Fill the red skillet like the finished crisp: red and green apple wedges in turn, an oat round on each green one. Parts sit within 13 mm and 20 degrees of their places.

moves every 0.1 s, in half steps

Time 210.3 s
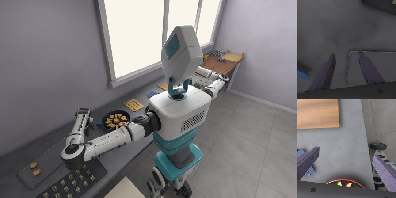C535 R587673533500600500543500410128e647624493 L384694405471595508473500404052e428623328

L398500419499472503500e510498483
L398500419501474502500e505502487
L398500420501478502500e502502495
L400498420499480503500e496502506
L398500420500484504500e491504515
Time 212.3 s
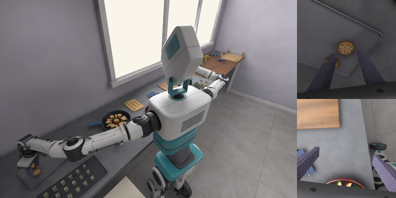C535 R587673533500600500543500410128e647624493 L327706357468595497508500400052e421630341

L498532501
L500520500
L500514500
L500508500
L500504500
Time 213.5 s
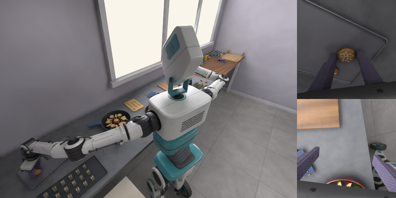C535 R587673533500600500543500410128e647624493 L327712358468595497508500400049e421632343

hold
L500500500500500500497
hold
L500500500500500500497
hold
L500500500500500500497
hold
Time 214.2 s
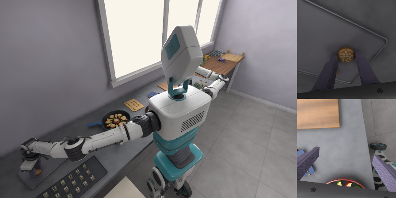C535 R587673533500600500543500410128e647624493 L327712358468595497508500400040e421632343

L500496500500500500497
L500488500500500500497
L500474500500500500497
L500460500500500500497
L500452500500500500497
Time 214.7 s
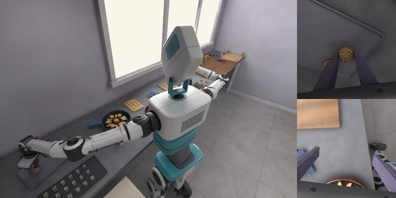C535 R587673533500600500543500410128e647624493 L327705358468595497508500400037e421630342

L500452500500500500497
L500464500500500500497
L500484500
L500498500500500500497
hold
L500500500500500500497
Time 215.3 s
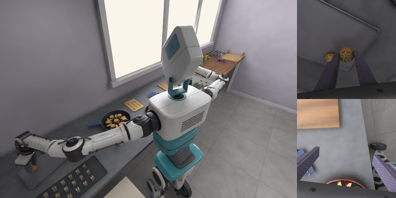C535 R586673533500600500543500410128e647624493 L327699358468595497508500400035e422628340

L503494503
L511486511500502500497
L526480526500504500500
L546482548500508500500
L566486566500510500497
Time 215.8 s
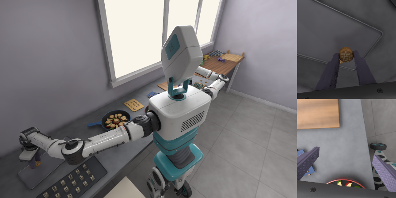C535 R587673533500600500543500410128e647624493 L333695364467594498505499400034e424626335

L582494579500512500500
L589498587499514498500
L595500589501518497500
L595502589501520497500
L596502588501522497497
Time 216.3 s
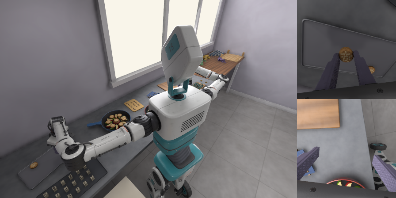C535 R587673533500600500543500410128e647624493 L357694388467594503490499401033e428623329

L596502588501526497500
L598502586499530498500
L598500587500532500500
L599500585502534499500
L600502582501536497500
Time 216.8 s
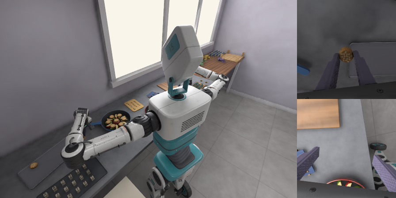C535 R587673533500600500543500410128e647624493 L384694412469594512462499408033e426625332

L600502582501538497500
L600500582499538498500
L602500580499538498500
L603500579499538498500
L604500576502538499500e479500569
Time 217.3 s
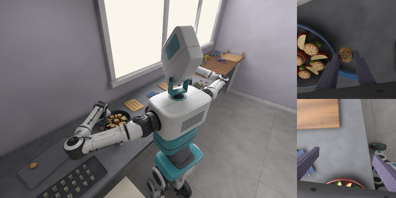C535 R587673533500600500543500410128e647624493 L413694435476595521431499427033e420631346

L604500576502538499500e480488577
L604498576502538499500
L607502573499540498500
L609502572499540498500
L609500570499538498500
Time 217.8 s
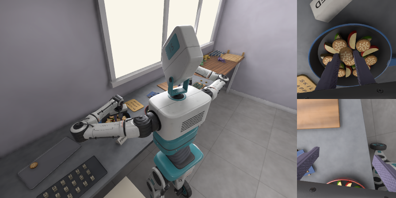C535 R586673533500600500543500410128e647624493 L442694456486595529409499458033e415632371

L609500570502538499500
L610500569502538499500e522506606
L611500567502536499500e530502606
L611498565502534499500
L611500565501532497500
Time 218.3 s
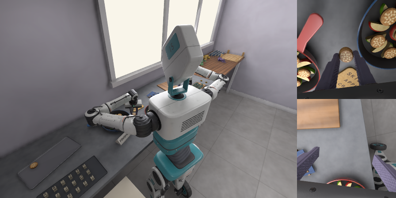C535 R587673533500600500543500410128e647624493 L473694476497595532400499492033e422634401

L613500564499530498500
L612500562500528500500
L613498560502524499500
L615498559502520499500
L615500559502518499500
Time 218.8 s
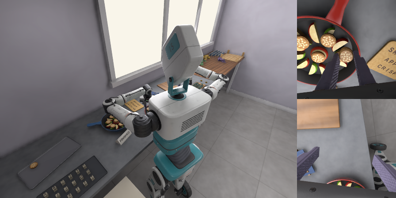C535 R587673533500600501543500410128e647624493 L504694494505595531401499517033e441635428

L614500557502516499500
L611506554502514499500
L605516550502512499500
L584528541502508499500
L556540527502504499500
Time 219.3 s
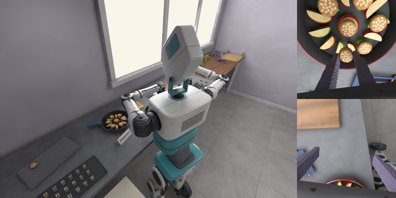C535 R587673533500600500543500410128e647624493 L533698508508595530404499530033e467636443

L530544516
L509538507501502497500
L501528502
L496520502502500499500
L498512501502498499514
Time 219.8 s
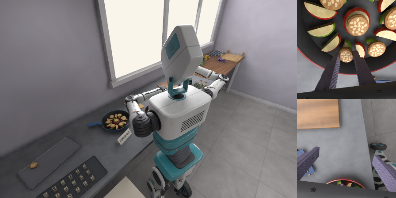C535 R586673533500600500543500410128e647624493 L537707510510595531405500531033e471641444

hold
L500500500500500500500
hold
L500500500
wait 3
L500484500
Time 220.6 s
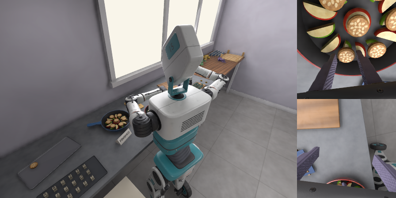C535 R587673533500600500543500410128e647624493 L537708510510594531405500531047e471642444

L497468499
L486456493
L469450487500498500505
L438456476500494500500e439470484
L411470463500492500500e415480468
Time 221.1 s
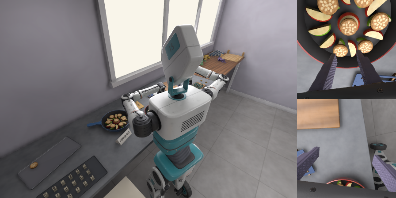C535 R587673533500600500543500410128e647624493 L530696507509594532404500529047e462636442

L391486454500490500500
L382496449500486500500
L381500447500484500500
L380502445500482500500
L380502443500478500500
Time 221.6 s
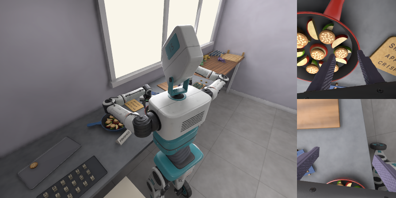C535 R587673533500600500543500410128e647624493 L498694493505594534401500515052e436635423

L380502443500476500500
L382502442500472500500
L381502441500470500500
L383502440501468502500
L383502440501466502500
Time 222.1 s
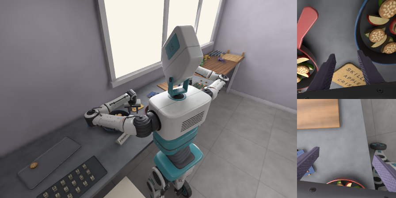C535 R587673533500600500543500410128e647624493 L465694476496593536401500488052e419635394

L384500439501464502500
L386500437503462501500
L386500437503462501500
L385500435501462502500
L387500434501462502500
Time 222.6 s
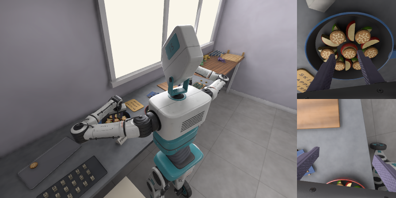C535 R587673533500600500543500410128e647624493 L433694457482592534411500454052e416633365

L389500433502462504500
L388500431502462504500
L387500429502462504500
L389500429502464504500
L391500428502464504500
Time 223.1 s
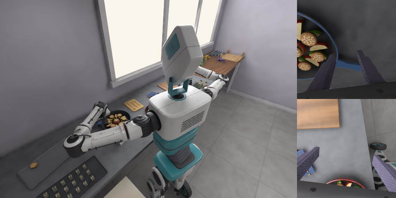C535 R587673533500600500543500410128e647624493 L402694437469591527433499425052e420629344

L393500427502462504500
L392500425502462504500
L392500425502464504500
L394498425502466504500
L396498424501468502500
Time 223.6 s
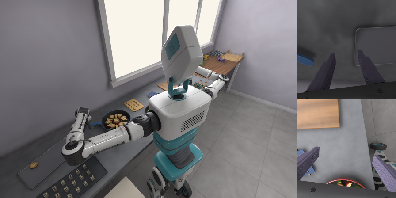C535 R587673533500600500543500410128e647624493 L372694416459590516463500407052e424626335

L396500424501470502500
L397500421500474504500
L397500421500476504500
L396498419499478503500
L398500420499482503500
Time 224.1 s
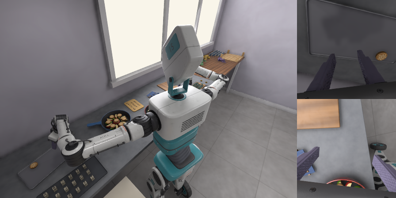C535 R587673533500600500543500410128e647624493 L343694393455589505488500401052e424626335

L400500420500484504500
L401500422502488504500
Re500502500 L414504431501490502500e481506544
L427508443499492503500e481504549
L450510462
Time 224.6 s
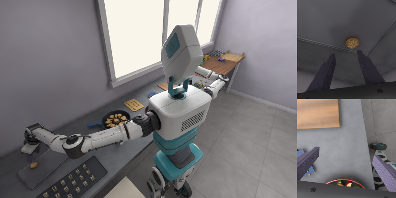C535 R587673533500600500543500410128e647625493 L319695372454589500500500400052e420628345

L469512478499498503500
Re502490499 L485508491e495504515
hold
L501500502
hold
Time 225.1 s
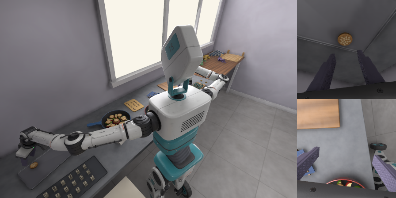C535 R586673533500600500543500410128e647624493 L315697369453588499501500400052e418630349

L500504500
L500514500
L499528503
L498540501
L500548500
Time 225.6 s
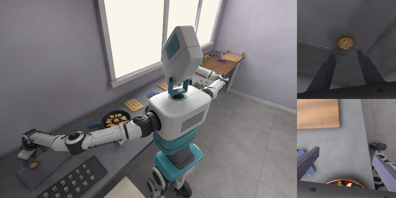C535 R587673533500600500543500410128e647624493 L315703369453588499501500400052e418632351

L501544502
L500532500
L500520500
L500514500
L500508500
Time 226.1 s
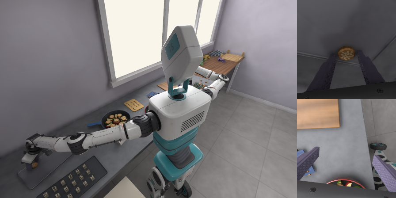C535 R587673533500600500543500410128e647624493 L315711369453588499501500400052e418635353

hold
hold
L500500500500500500497
hold
hold
L500500500500500500497
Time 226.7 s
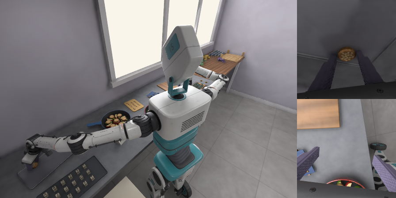C535 R587673533500600500543500410128e647624493 L315711369453588499501500400046e418635353

hold
L500500500500500500497
hold
L500500500500500500497
hold
L500500500500500500497
hold
L500500500500500500497
L500500500500500500497
L500500500500500500497
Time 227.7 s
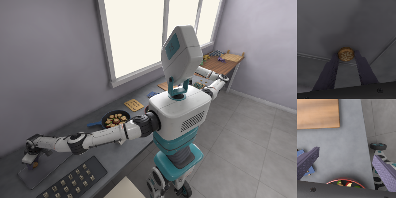C535 R587673533500600500543500410128e647624493 L315711369453588499501500400038e418635353

L500498500500500500497
L500492500500500500497
L500482500500500500497
L500468500
L502456499500500500497
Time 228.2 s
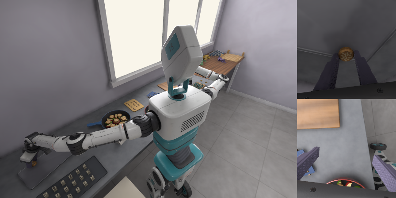C535 R587673533500600500543500410128e647624493 L315706369453588499501500400036e418634352

L502450499
L500454500500500500497
L498474501
L500494500500500500497
hold
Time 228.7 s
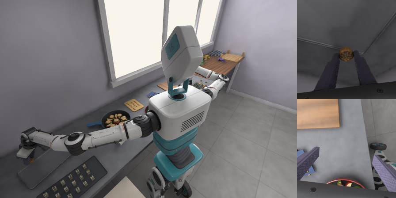C535 R587673533500600500543500410128e647624493 L315698369453588499501500400035e418630349

L499500498500500500497
hold
hold
L506490509500500500497
L517482521500502500500
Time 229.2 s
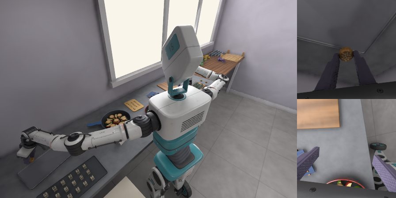C535 R586673533500600500543500410128e647624493 L316697371453588500500500400034e419630349

L536480541500506500500
L554484562500508500500
L569490580500508500500
L583498592499510498497
L591500595499514498500
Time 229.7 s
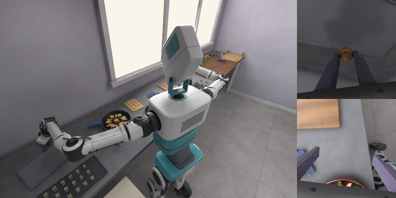C535 R587673533500600500543500410128e647624493 L333694391453588503492499400033e422628340

L592500594499518498500
L593500591501520497500
L595502591502522499500
L599502589500524500500
L600502587499526498500
